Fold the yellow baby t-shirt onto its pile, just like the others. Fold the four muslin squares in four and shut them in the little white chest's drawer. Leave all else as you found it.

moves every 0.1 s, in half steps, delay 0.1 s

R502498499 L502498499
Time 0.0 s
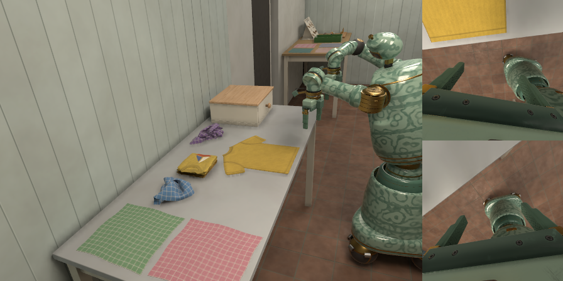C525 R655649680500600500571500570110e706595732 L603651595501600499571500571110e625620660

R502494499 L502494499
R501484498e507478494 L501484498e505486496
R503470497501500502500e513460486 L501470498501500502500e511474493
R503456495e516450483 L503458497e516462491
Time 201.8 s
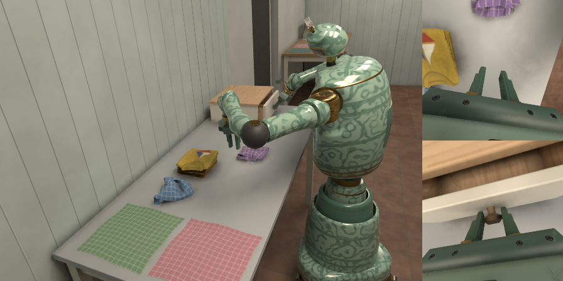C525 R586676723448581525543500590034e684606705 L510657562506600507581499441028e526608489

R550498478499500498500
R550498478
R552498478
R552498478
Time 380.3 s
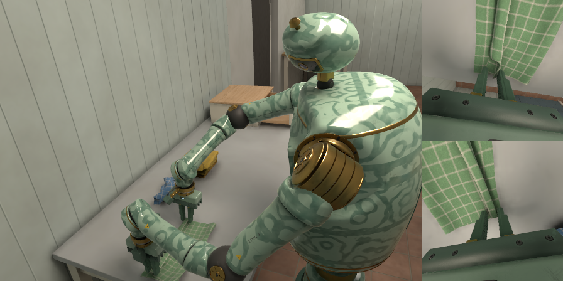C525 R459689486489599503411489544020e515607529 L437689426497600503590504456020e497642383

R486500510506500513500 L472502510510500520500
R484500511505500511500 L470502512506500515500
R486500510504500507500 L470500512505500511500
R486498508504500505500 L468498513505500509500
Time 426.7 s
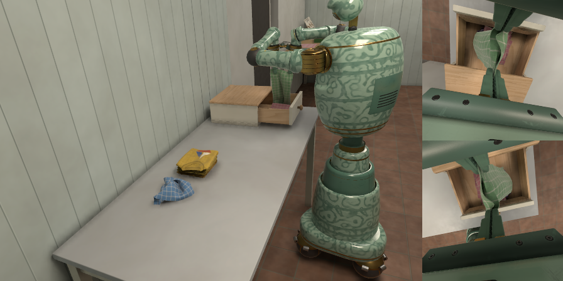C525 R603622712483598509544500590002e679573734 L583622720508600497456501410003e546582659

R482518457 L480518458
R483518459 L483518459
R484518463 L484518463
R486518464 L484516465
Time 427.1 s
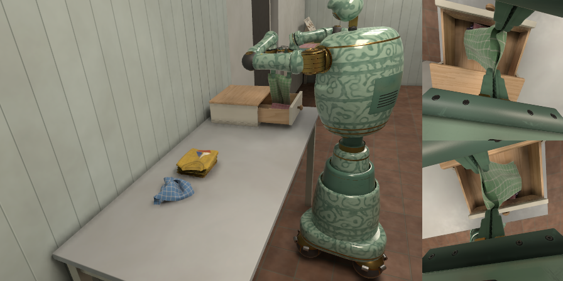C525 R599625704483598509544500590002e673574731 L579626713508600497456501410003e540585652

R487516468 L487516468
R488514472 L488514472
R493508483 L493508483
hold
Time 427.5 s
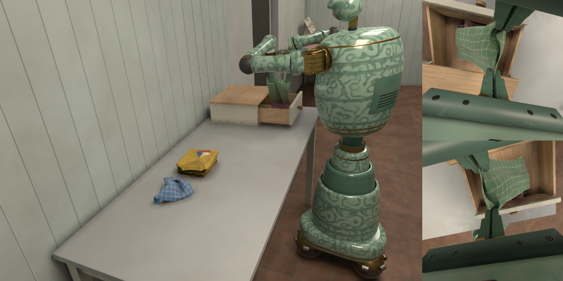C525 R597629698483598509544500590002e669575729 L576629707508600497456500410003e537587646

hold
hold
hold
hold
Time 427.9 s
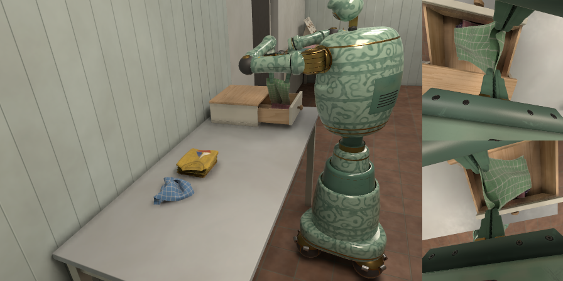C525 R596629698483598508544500590002e669575729 L576629707508600496456500410003e537587646

hold
hold
hold
hold
R498510499 L496510501
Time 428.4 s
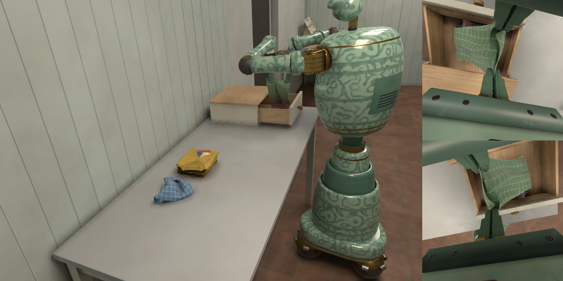C525 R596629698483598508544500590002e669575729 L576629707508600496456500410003e537587646

R494520500 L494520502
R492528500e496528499 L492528502
R492530502 L492530502
R495532505 L495532505
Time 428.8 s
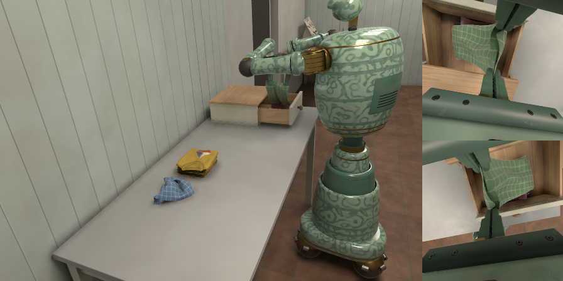C525 R595634698483598508543500590002e668580728 L574635707508600496456500410003e537591646

R496534509 L498532509
R500536515 L501534512
R503534518499502502500 L503536518
R506534523497502503500 L506534523496500501500
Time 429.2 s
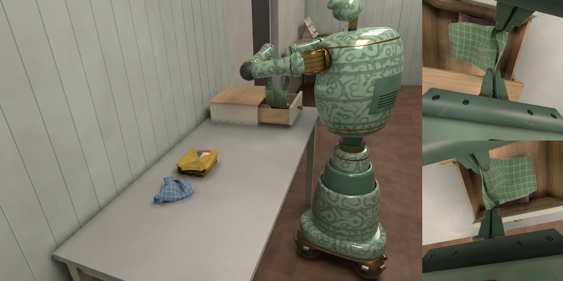C525 R595642701483598508544500590002e669585729 L574642710508600496456500410003e539596647

R509534525495500504500 L509534527495500504500
R512532528493500504500 L512532528493500504500
R512530528491500505500 L514530527493500504500
R512530530493500504500 L512528530493500504500
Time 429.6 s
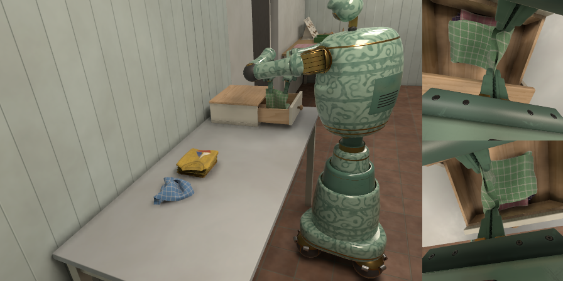C525 R597650707480598502544507590002e675592732 L577650716505599490457493410003e544598655

R513530532493500504500 L513530532493500504500
R515528531493500504500 L515530531493502504500
R515526531493500504500 L515526531493502506500
R514526527493500504500 L514524529495500505500
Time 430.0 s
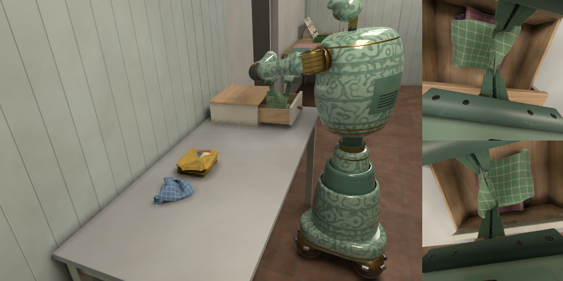C525 R600656714477597497543513589002e682599734 L579657723502599484456486411003e553601663

R514526527493500504500 L514524527495500504500
R513524525493500504500 L513524525495500504500
R511524526495502504500 L513524525495500504500
R510522522496502501500 L513522524
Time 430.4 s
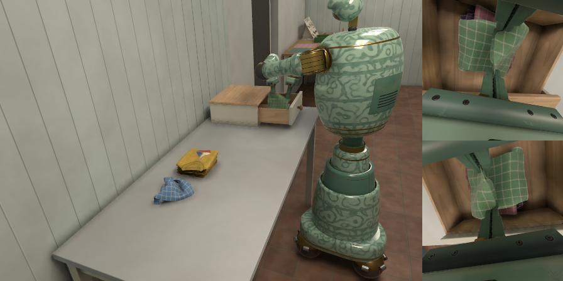C525 R603662720475597493543518588002e687604735 L582662728500598480457482412003e562602669

R510520520496500501500 L510520522496500501500
R509518518497500503500 L507518519
R509516516497500503500 L509516516499500502500
R506510509 L506510509
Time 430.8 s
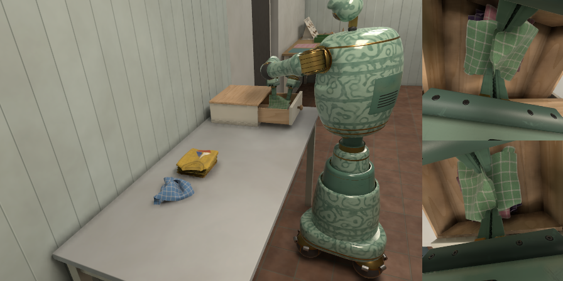C525 R604665723474596491543520588002e691607735 L584666732499598478457480412003e569604674

L503502503
hold
hold
hold
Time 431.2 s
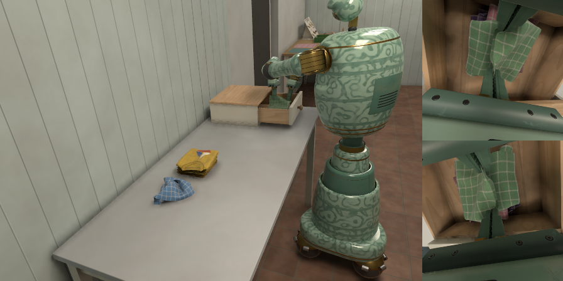C525 R605665723474596490543521588002e691607735 L584666732499598478457480412003e570604674

R504500507 L503500503498500501500
R506500515 L506500509
R509500518 L508498512
R509500518499500498518 L508498512500500500517
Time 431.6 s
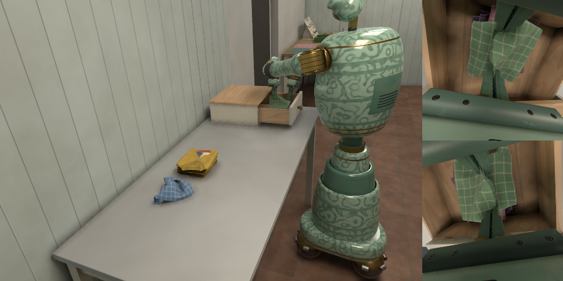C525 R606666726474596490543521588002e692607735 L585666734499597477457479412003e574603676

hold
L502500501
hold
R502498499
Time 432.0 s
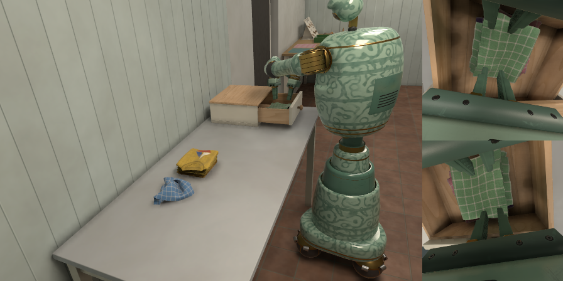C525 R606666727475596490543521588020e693607735 L586666735499597477457479412020e575603677

R503500503508500498500 L503500503508500498500
R505502509515500494500 L505500509515500494500
R505502511520500490500 L506500515520500490500
R509502518522500490500 L510500522522500488500
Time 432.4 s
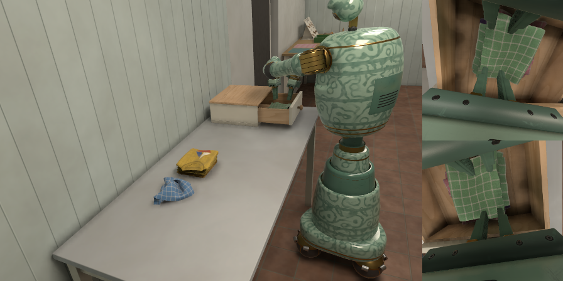C525 R607666729478598499544511589020e691605735 L586666737503599486457488411020e571604674

R516500529522500490500 L517502531524500487500
R518498537522500490500 L521498538524500489500
R517484531516500491500 L517482533517500493500
R509464518509500495500 L510464520507500496500
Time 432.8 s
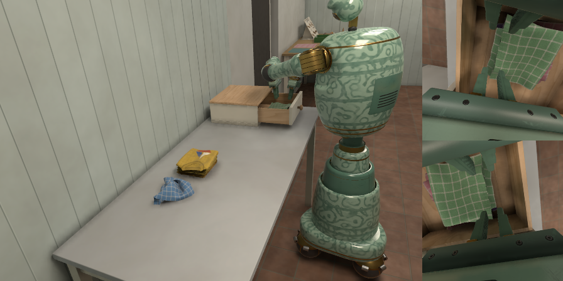C525 R611664736486598514544494590020e690601736 L590665744510599501456505410020e570606673

R506450507502500499500 L504450507
R502444499 L500444500500500500500
R500444492496500501500 L496444493497500503500
R498446484496500501503 L492446488497500503503
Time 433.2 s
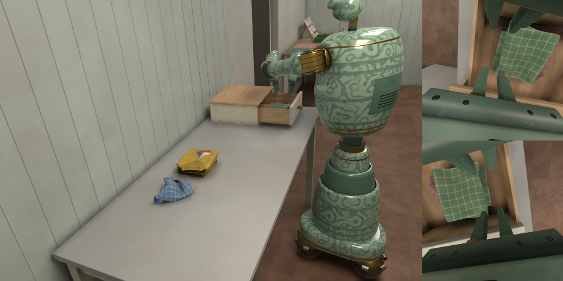C525 R611654736485598513544495590020e691595738 L590655745510599501456505410020e568601674

R498450478496500501500 L489450482496500501500
R497452474496500501500 L484454479496500501500
R496456470496500501500 L484456478496500501500
R496460470496500501500 L483462476496500501500
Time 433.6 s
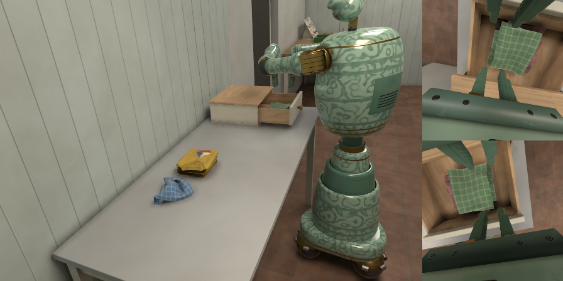C525 R610644731484598511544497590023e690589739 L587645741509600498456503410023e563596672

R495468468 L482466474496500501500
R495470468496500501500 L483470476497500503500
R496474470 L485474477
R497478474 L488480478498500501500
